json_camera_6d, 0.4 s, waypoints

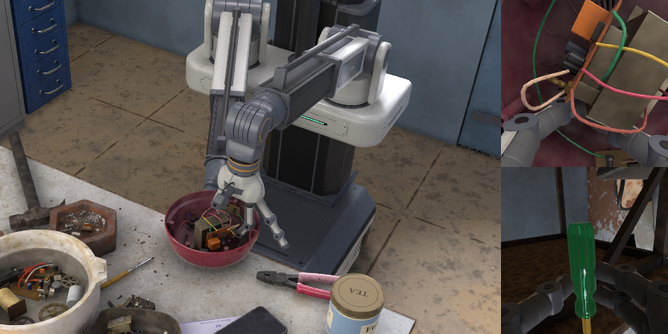R -48 225 1515, 13 59 -80, 99 -2 14, 14, tips 0 -17 145, 12 15 145, -12 14 145. L -29 119 1428, -10 79 60, -83 -40 39, 46, tips 0 12 142, 12 -1 145, -12 -102 130. Camera 1753, 6 -80 -60
{"right": {"position": [-0.048, 0.225, 1.515], "rotation": [-0.066, 0.807, 0.586, 0.989, -0.024, 0.144], "gripper": 0.014, "thumb": [0.000, -0.017, 0.145], "index": [0.012, 0.015, 0.145], "middle": [-0.012, 0.014, 0.145]}, "left": {"position": [-0.029, 0.119, 1.428], "rotation": [-0.546, 0.458, -0.702, -0.831, -0.399, 0.386], "gripper": 0.046, "thumb": [0.000, 0.012, 0.142], "index": [0.012, -0.001, 0.145], "middle": [-0.012, -0.102, 0.130]}}

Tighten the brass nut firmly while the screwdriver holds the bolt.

{"right": {"position": [-0.047, 0.223, 1.514], "rotation": [-0.068, 0.809, 0.584, 0.989, -0.022, 0.146], "gripper": 0.000, "thumb": [0.000, 0.005, 0.134], "index": [0.012, -0.003, 0.138], "middle": [-0.012, -0.001, 0.139]}, "left": {"position": [-0.030, 0.121, 1.431], "rotation": [-0.547, 0.459, -0.700, -0.831, -0.401, 0.386], "gripper": 0.037, "thumb": [0.000, -0.004, 0.139], "index": [0.012, -0.012, 0.147], "middle": [-0.012, -0.101, 0.129]}}
